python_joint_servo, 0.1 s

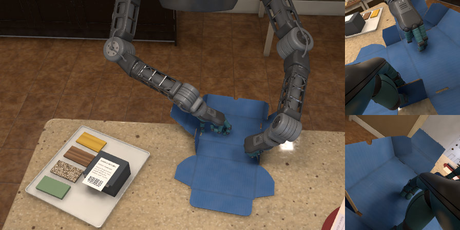R joints 46 14 -66 79 69 -59 -38, 486 87 17, 0 2 -100, 4 100 2, 69, tips 16 5 125, 23 88 125, 6 90 125, -10 41 62. L joints 62 25 -62 43 87 -88 -75, 602 245 47, -20 24 -95, 5 97 23, 0, tips 15 -41 123, 22 -53 125, 7 -53 126, -10 -43 56. Torso joints 484. Base. Camera 1453 26 1150, -67 -7 -74, -8 100 -2
right.servo_j([0.798, 0.241, -1.149, 1.379, 1.196, -1.031, -0.671])
right.gripper.move(0.069)
right.move_thumb(0.016, 0.005, 0.125)
right.move_index(0.023, 0.088, 0.125)
right.move_middle(0.006, 0.090, 0.125)
right.move_ring(-0.010, 0.041, 0.062)
left.servo_j([1.091, 0.428, -1.076, 0.753, 1.517, -1.535, -1.318])
left.gripper.move(0.000)
left.move_thumb(0.015, -0.041, 0.123)
left.move_index(0.022, -0.053, 0.125)
left.move_middle(0.007, -0.053, 0.126)
left.move_ring(-0.010, -0.043, 0.056)
torso.move(0.484)
base.move(0.000, 0.000, 0.000)

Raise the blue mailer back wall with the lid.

right.servo_j([0.802, 0.231, -1.152, 1.378, 1.183, -1.038, -0.645])
right.gripper.move(0.067)
right.move_thumb(0.015, 0.005, 0.125)
right.move_middle(0.006, 0.088, 0.125)
right.move_ring(-0.010, 0.041, 0.063)
left.servo_j([1.092, 0.428, -1.076, 0.752, 1.516, -1.536, -1.316])
left.move_thumb(0.017, -0.064, 0.112)
left.move_index(0.020, -0.040, 0.119)
left.move_middle(0.004, -0.037, 0.117)
